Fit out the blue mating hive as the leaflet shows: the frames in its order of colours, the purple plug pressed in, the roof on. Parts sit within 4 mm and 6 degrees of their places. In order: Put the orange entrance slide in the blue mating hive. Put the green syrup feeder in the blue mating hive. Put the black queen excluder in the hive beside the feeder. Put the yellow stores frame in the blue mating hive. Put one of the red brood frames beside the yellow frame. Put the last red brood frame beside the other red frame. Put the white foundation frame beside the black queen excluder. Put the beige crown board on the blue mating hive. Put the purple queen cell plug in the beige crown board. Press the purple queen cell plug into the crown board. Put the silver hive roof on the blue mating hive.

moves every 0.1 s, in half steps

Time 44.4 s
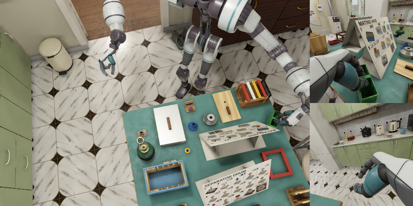C567 R401856461513571431402498480004t530536653i530579655m508543595e411785615 L682893379454587520545503589000t529456654i530430654m507457595e692860497

Lt503477492
hold
hold
L500492500
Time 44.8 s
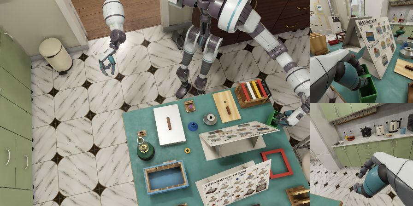C567 R401856461513571431402498480004t530536653i530579655m508543595e411785615 L682894379454587520545503589000t529454654i530428655m507457595e692860497

L500484500
L500474500
L500468500
L500460500
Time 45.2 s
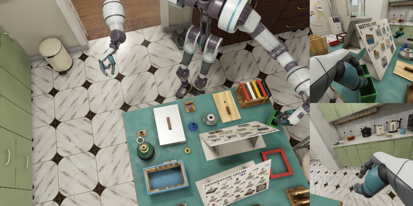C567 R401856461513571431402498480004t530536653i530579655m508543595e411785615 L682890379454587520545503589000t529454654i530427655m507457595e693859497

L500456500502500499500
L500462500
L500472500
L500486500
